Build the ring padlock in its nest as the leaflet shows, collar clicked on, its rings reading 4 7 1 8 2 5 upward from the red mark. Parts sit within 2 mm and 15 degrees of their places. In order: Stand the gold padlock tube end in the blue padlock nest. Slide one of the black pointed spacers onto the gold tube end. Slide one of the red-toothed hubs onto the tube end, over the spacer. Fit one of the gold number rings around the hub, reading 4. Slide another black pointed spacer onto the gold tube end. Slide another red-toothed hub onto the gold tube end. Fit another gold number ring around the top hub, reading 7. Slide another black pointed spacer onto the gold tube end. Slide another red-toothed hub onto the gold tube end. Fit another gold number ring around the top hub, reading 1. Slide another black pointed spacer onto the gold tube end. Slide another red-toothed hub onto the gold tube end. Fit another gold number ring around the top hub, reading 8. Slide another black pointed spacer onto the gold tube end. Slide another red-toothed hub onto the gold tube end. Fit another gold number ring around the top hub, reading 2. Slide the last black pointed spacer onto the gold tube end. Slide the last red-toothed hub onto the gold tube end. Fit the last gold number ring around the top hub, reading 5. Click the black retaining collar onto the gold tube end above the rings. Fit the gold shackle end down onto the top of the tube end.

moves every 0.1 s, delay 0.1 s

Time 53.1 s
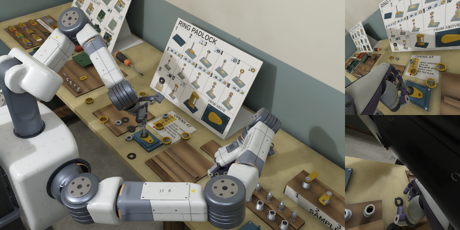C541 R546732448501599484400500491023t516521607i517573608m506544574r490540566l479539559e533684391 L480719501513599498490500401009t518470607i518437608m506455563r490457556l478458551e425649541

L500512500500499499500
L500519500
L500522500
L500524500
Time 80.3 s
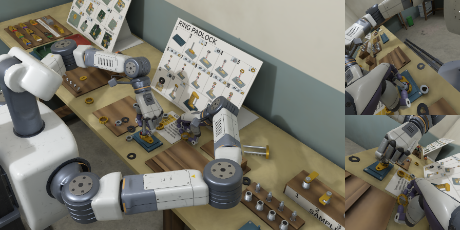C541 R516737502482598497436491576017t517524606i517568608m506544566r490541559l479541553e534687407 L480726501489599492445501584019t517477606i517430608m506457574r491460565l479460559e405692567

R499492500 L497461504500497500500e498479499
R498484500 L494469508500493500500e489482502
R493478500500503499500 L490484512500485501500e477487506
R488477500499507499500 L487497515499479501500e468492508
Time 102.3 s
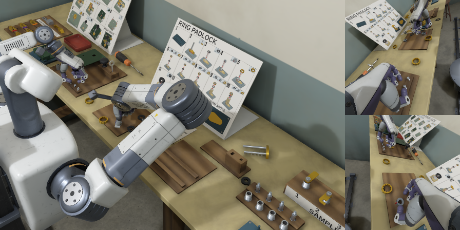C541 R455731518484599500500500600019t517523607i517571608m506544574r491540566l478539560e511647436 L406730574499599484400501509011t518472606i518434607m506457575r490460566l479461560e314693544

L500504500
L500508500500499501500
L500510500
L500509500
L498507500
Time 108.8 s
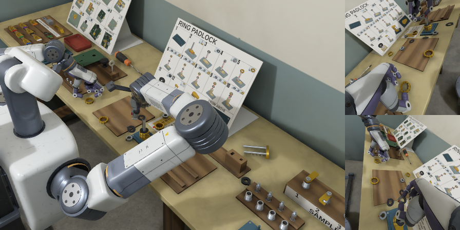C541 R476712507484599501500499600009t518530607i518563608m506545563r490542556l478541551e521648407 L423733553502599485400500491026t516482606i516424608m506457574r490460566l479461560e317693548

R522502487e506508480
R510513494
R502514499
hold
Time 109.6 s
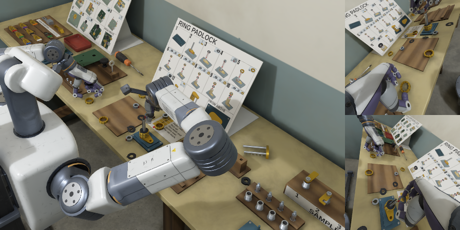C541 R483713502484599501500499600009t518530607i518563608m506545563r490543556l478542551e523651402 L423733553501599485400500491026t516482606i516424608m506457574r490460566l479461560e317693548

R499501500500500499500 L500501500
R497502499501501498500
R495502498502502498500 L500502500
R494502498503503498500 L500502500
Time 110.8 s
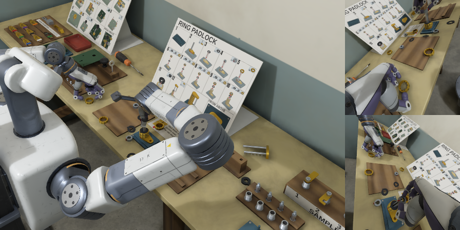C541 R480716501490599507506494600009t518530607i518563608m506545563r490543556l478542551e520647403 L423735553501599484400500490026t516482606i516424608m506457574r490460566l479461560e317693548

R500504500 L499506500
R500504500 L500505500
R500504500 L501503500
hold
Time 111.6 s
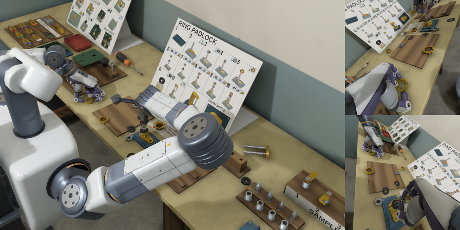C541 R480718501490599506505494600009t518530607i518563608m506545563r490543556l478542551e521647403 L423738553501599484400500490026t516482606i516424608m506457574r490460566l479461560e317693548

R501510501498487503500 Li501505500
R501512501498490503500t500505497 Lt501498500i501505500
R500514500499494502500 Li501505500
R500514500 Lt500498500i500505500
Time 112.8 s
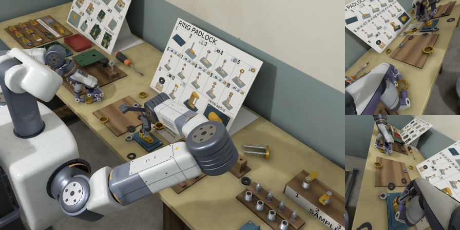C541 R480727501486599502489497599016t517525608i517567608m506545563r490544556l478542551e525655406 L423738553502599484400500490016t517476607i517432608m506457569r490460561l480461555e317693548

Rt500499499m500500506r500497507l501498505
Rm500500506r500499504l501499502 Lm500500497r500499497l500500498
Rm500500505r500500502l500500502
R500498500r500500502l500500502 Lm500500497l500499498
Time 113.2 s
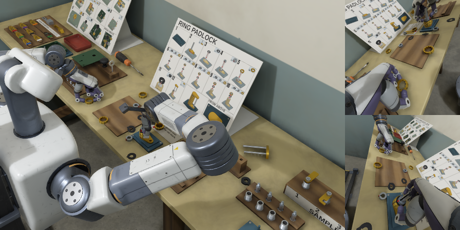C541 R480727501486599502489497599019t516523607i517571607m506544571r490541563l479540556e525655406 L423738553501599484400500490016t517476607i517432608m506456566r490459558l479460553e317693548

R500489500m500500502 Lm500499498r499499498
R501477500r500500502 L500499500
R501465500r500500502l500500502 L500492499
R504459500499499500500r500499501 L502485498500501500500m500499499r500498499l500499499
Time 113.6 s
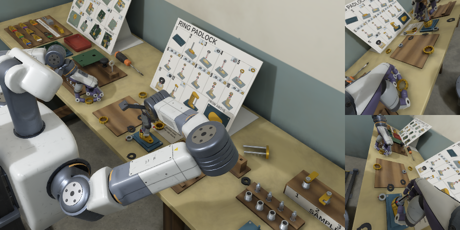C541 R480723501486599502489497599019t516523607i517571607m506544574r490541564l478540557e524654404 L423738553501599484400500490017t517476607i517432608m506456563r490458557l479460551e317693548

R513466501499494500500r500499501 L507481494500503500500
R527476502499489500500l501500501e509516493 L513482489500507500500
R545490503499482500500e514529497 L523484480500514500500
R557497503499476501500e516537504 L533485471500521500500
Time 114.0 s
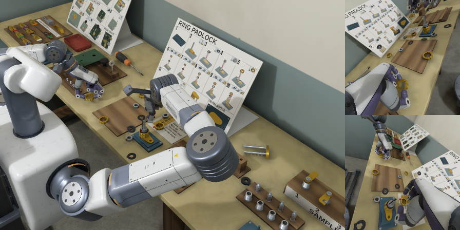C541 R487709502486599499480498598019t516523607i517571607m506544574r490540566l479540559e527658400 L426731550501599484400500497017t517476607i517432608m506455563r490457556l478459551e322693552

R562501503499474501500e514537512 L542484462500527500500
R558502503499475500500e509528520 L548482457500530500500
R547501503499477499500e504518524 L550481454500532500500
R536501503499480499500 L551481453499532500500
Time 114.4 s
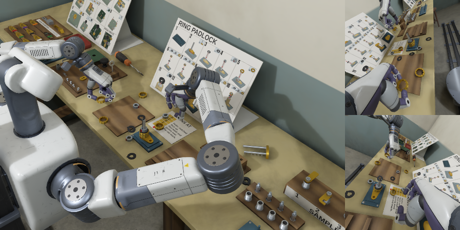C541 R510709502486599493449499586019t516523607i517571607m506544574r490540566l479540560e531670407 L442724535495599485406500533017t517476607i517432608m506455563r490457556l478459551e347691567

R528501502499487500500 L551481453499532500500e589490519
R521504501499493500500 L551481453500532500500e591488509
R513503500 L550481453500531500500e591487499
L547483455500530500500e587491490
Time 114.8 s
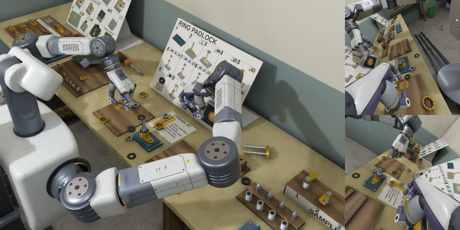C541 R520710503487599490435500576019t516523607i517571607m506544574r490540566l479540560e531673412 L462717517489599489429499570017t517476607i517432608m506455563r490457556l478459551e383687571

L538486463500527499500e571494486
L528491472500523499500e554497485
L520500481500514500500
L516509485499507500500
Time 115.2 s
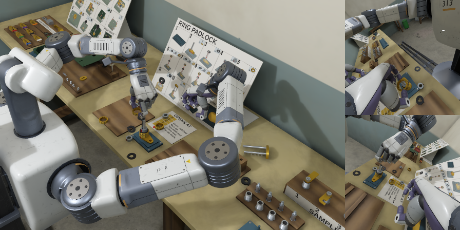C541 R521710503488599490435500576019t516523607i517571607m506544574r490540566l479540560e531673412 L476712504486599494457500590017t517476607i517432608m506455563r490457556l478459551e407685566

L510517491
L504519496
L500519500
L499518501
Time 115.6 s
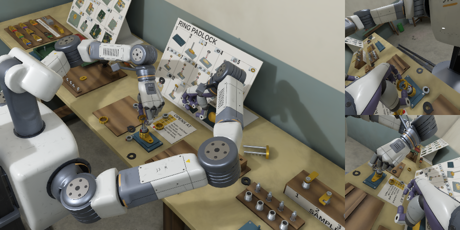C541 R521710503488599490435500576019t516523607i517571607m506544574r490540566l479540560e531673412 L479718501485599493460500592017t517476607i517432608m506455563r490457556l478459551e410689565

L500515500
L501512500
L500508500
hold
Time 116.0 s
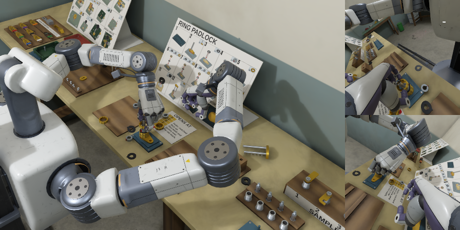C541 R521710503488599490435500576019t516523607i517571607m506544574r490540566l479540560e531673412 L480724501486599493460500591017t517476607i517432608m506455563r490457556l478459551e409692565

hold
hold
hold
L500501501501498500500
L500502501501495500500
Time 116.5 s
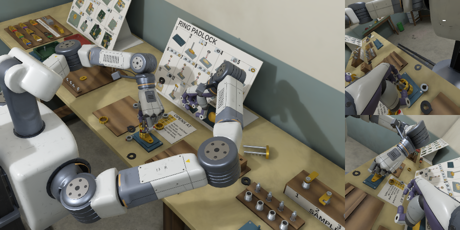C541 R521710503488599490435500576019t516523607i517571607m506544574r490540566l479540560e531673412 L479724501486599493459500591017t517476607i517432608m506455563r490457556l478459551e409692565

L500503500
L500503500500497499500e497498501
L500503500e497498501
L501503500
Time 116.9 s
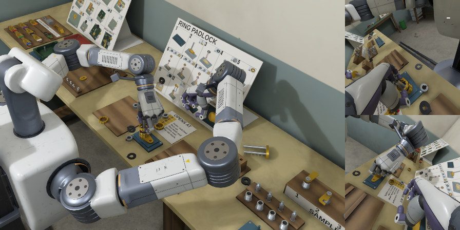C541 R521710503488599490435500576019t516523607i517571607m506544574r490540566l479540560e531673412 L479725501487599493455500589017t517476607i517432608m506455563r490457556l478459551e408691566

L500503500
L500503500
L500503500
L500504500
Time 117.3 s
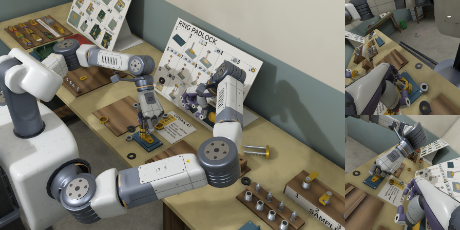C541 R521710503488599490435500576019t516523607i517571607m506544574r490540566l479540560e531673412 L480727501487599493455500589017t517476607i517432608m506455563r490457556l478459551e408692566

hold
hold
hold
L500500500500504500500
L500500500499509501500
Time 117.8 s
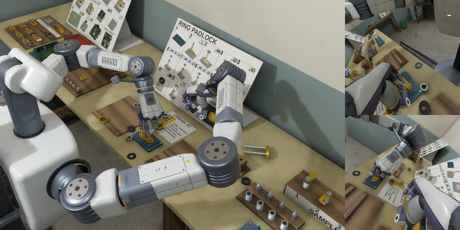C541 R521710503488599490435500576019t516523607i517571607m506544574r490540566l479540560e531673412 L480727501487599493455500589017t517476607i517432608m506455563r490457556l478459551e408692566

L500501499499511501500
R499501501 L500501499499509501500
R494504507500496500500 L500500500500502500500
R487509515500490500500 L500499500500495500500t500496498i501506498
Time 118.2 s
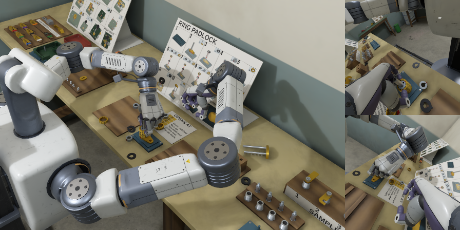C541 R521710503488599490435500576019t516523607i517571607m506544574r490540566l479540560e531673412 L479728501485599494466500594017t517476607i517432608m506455563r490457556l478459551e411694565

R480514524500485500500 Lt500499499i500502499
R475518530500481500500e491508543 L500500501500497500500t500501500i500499500
R470520535500478500500e485508552 Lt500504500i500497500
R467522538500475500500e479512560 L500498500t499506501i499495500
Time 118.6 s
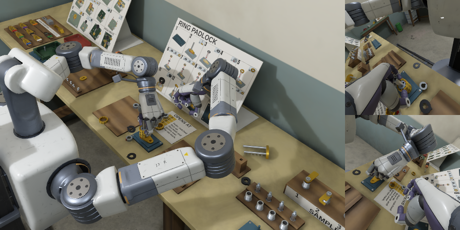C541 R513716513490599487421500561019t516523607i517571607m506544574r490540566l479540560e528676430 L480728501485599493461500592018t517476607i517431608m506455563r490457556l478459551e410693565

R467522537500475500500e474515560 L499489500t499507500i499493500m500501505r500502504l501502502
R471521533500477500500e471513556 L500477500t500501500i500498500m500502507r500501503l500502505
R479519525500483500500 L500466500t500498499m500502507r500502507l500501504
R485518517501489500500 L500459500500499500500m500500506r500501504l500501506e501477498
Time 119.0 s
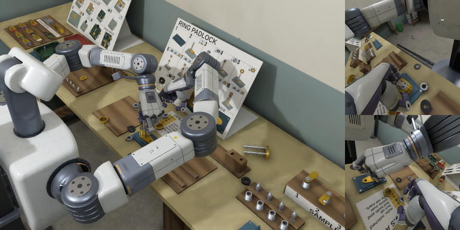C541 R501724526494599485405500532019t516523607i517571607m506544574r490540566l479540560e517682451 L479722501485599493461500592026t516482607i516426608m506456568r490458559l478461554e410690565

R492519510501495499500 L497462502500496499500m500500505r500500504
R496519505 L494470505501492499500r500500502l501500504
R499513502 L493484506502486498500r500500502
R500505501500500500500 L494494505504479497500
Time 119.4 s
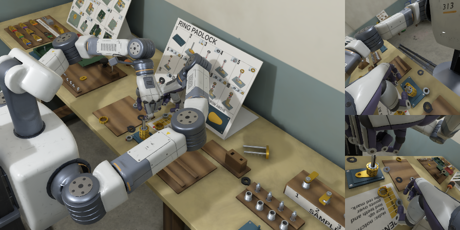C541 R498732530496599485403500526019t516523607i517571607m506544574r490540566l479540560e515686455 L478708502487599493455500589023t516479606i517427608m506457574r490459564l479461559e406682566

L493501505505472496500r500500502
L492504505506467496500r500501501
L490507506507464496500r500501501e467478504
L490510507508462497500e474475500
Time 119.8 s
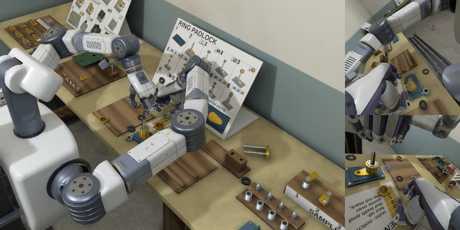C541 R498732530496599485403500526019t516523607i517571607m506544574r490540566l479540560e515686455 L476709504494600497424497565023t516479606i517427608m506457574r490460566l479461560e394676568

L490512507509461498500e483474497
L490513507509461499500e494475494
L492513506509461501500e507474491
L493513506509462502500e518474487
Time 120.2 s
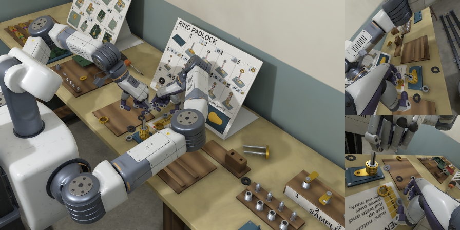C541 R498732530496599485403500526019t516523607i517571607m506544574r490540566l479540560e515685455 L472714508495600506402494518023t516479606i517427608m506457574r490460566l479461560e391666566

L495511505508464503500e525476485
L496510504507468503500e527479484
L497508503506473503500
L497510503504479503500
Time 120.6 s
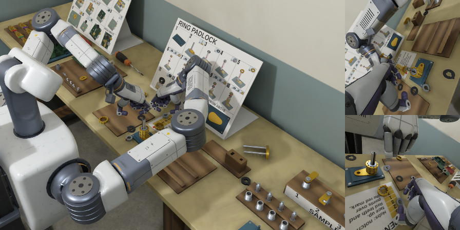C541 R498732530496599485403500526019t516523607i517571607m506544574r490540566l479540560e515686455 L469717510489599512403492476023t516479606i517427608m506457574r490460566l479461560e397660562

L496518504502487502500
L493529506
L494531505
L497525503
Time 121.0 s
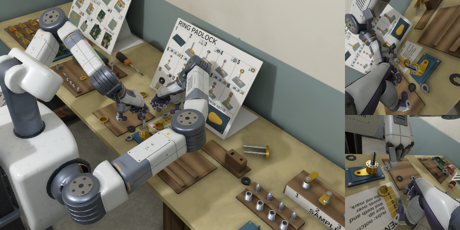C541 R498732530496599485403500526019t516523607i517571607m506544574r490540566l479540560e515686455 L467726512483598513411490456023t516479606i517427608m506457574r490460566l479461560e403661561

L500514500
R500500499
L500501500
hold
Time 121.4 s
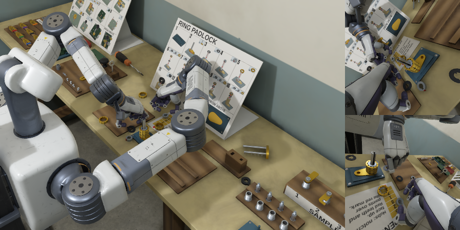C541 R498732530496599485403500526019t516523607i517571607m506544574r490540566l479540560e515686455 L467731512483598513411490456023t516479606i517427608m506457574r490460566l479461560e404663561

hold
L500501500
L500503500501500500500
L500506500
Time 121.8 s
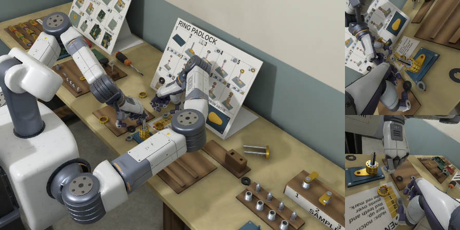C541 R498732530496599485403500526019t516523607i517571607m506544574r490540566l479540560e515686455 L467731512483598513411490456023t516479606i517427608m506457574r490460566l479461560e404664561

L500507500
L500507501e503501498
L500506501
L500506500501500500500
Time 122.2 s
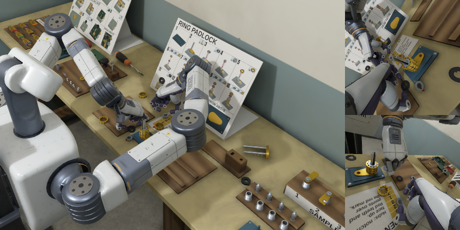C541 R498732530496599485403500526019t516523607i517571607m506544574r490540566l479540560e515685455 L467734512483598514411491456023t516479606i517427608m506457574r490460566l479461560e406664561

L500506500
L500506500
L500505500
hold
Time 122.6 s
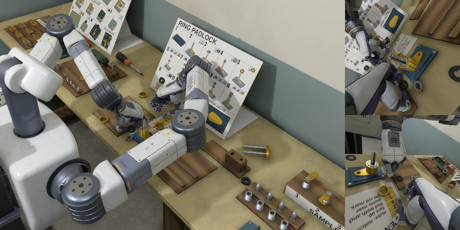C541 R498732530496599485403500526019t516523607i517571607m506544574r490540566l479540560e515685455 L467736512483597514411491456023t516479606i517427608m506457574r490460566l479461560e407665561

L500501500
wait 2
Lt501495500i500505499
hold
Li501505500
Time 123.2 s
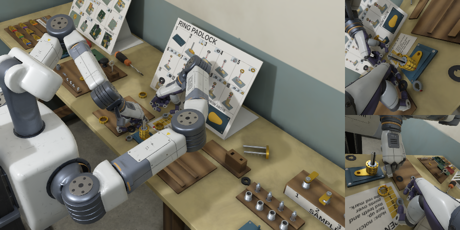C541 R498732530496599485403500526019t516523607i517571607m506544574r490540566l479540560e515685455 L467737512483597515411491456017t517476606i517430607m506457574r490460566l479461560e407666561

Lt500498500i500505500
Li500505500
Lt500498500i500505500
Lt500501499i500501499
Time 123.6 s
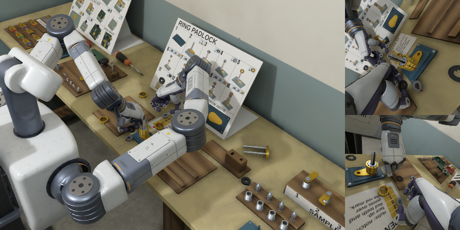C541 R498732530496599485403500526019t516523607i517571607m506544574r490540566l479540560e515685455 L467737512483598514411491456014t517475607i517435608m506457574r490460566l479461560e407666561

Lt500498499i500503499m500500498r500500498l500500498
L500497500m500500497r500500497
L500489499t501496499i501504499m500500497r500500497l501500497
L502481499499498499500i501505498m500500497r500500497
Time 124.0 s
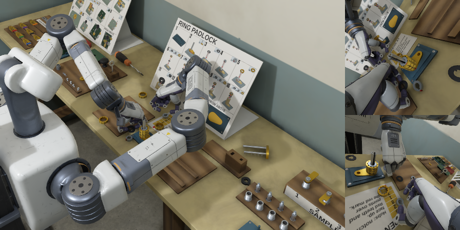C541 R498732530496599485403500526019t516523607i517571607m506544574r490540566l479540560e515685455 L467735512483598514411491456013t517474607i517434608m506457571r490460563l479461558e406665561

L503477498498496498500i501504498m500500497r500500497l500500498
L504479498497491495500t499498499m500500497l500500498
L504484498495485492500m500499498r500499498l500499498e499492496
L504485497494478488500e501491496
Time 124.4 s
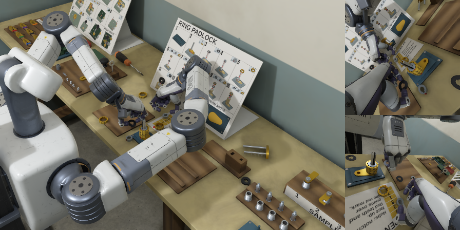C541 R498732530496599485403500526019t516523607i517571607m506544574r490540566l479540560e515686455 L468727511488599509416494447013t517474607i518434608m506456568r490460560l479460555e405661560

L506482495493473485500e505490493
L507477493494469482500
L509475491496467480500
L508477491498467479500
